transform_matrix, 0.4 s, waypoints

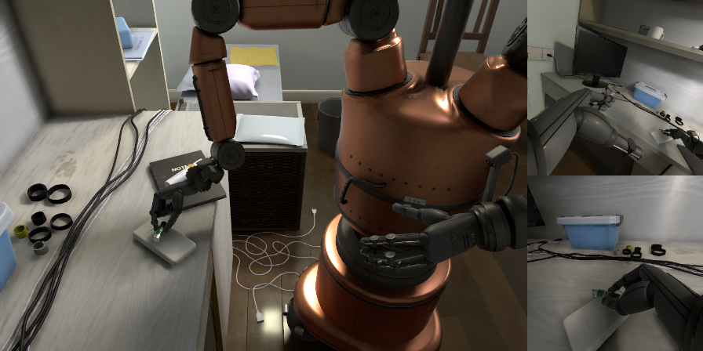R 508 -393 44, 74 25 -63, 35 -94 4, 2, tips 13 29 104, 13 51 105, 6 38 53, -8 36 47. L 484 49 270, -10 -92 -37, -99 13 -3, 81, tips 13 10 103, 18 -89 104, 3 -89 105, -11 -90 102. Camera 909 109 680, -66 -40 -63, -53 85 1
right matrix: 0.582 0.348 0.735 0.508 0.249 -0.937 0.246 -0.393 0.774 0.040 -0.631 0.044; gripper: 0.002; thumb: 0.013 0.029 0.104; index: 0.013 0.051 0.105; middle: 0.006 0.038 0.053; ring: -0.008 0.036 0.047
left matrix: -0.077 -0.991 -0.105 0.484 -0.363 0.126 -0.923 0.049 0.929 -0.034 -0.369 0.270; gripper: 0.081; thumb: 0.013 0.010 0.103; index: 0.018 -0.089 0.104; middle: 0.003 -0.089 0.105; ring: -0.011 -0.090 0.102

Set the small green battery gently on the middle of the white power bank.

right matrix: 0.583 0.348 0.735 0.509 0.249 -0.937 0.246 -0.393 0.774 0.039 -0.632 0.041; gripper: 0.000; thumb: 0.014 0.041 0.101; index: 0.015 0.040 0.101; middle: 0.006 0.038 0.052; ring: -0.008 0.035 0.047
left matrix: -0.078 -0.991 -0.105 0.483 -0.363 0.126 -0.923 0.049 0.929 -0.034 -0.369 0.270
